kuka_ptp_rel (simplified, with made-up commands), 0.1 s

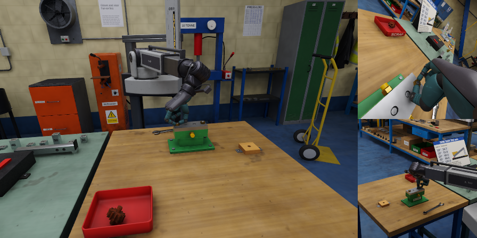R joints -39 87 119 -37 -90 96, 592 292 93, 1 1 -100, 56 -83 0, 0, tips 17 34 104, 19 61 104, 7 32 70, -8 28 64, -17 31 56. Torso joints 709. Base. Camera 1295 414 394, -92 -15 -36, -15 99 -2

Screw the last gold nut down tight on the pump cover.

PTP_REL {A1 0.67, A2 0.16, A3 20.1, A4 3.03, A5 -5.89, A6 9.72}
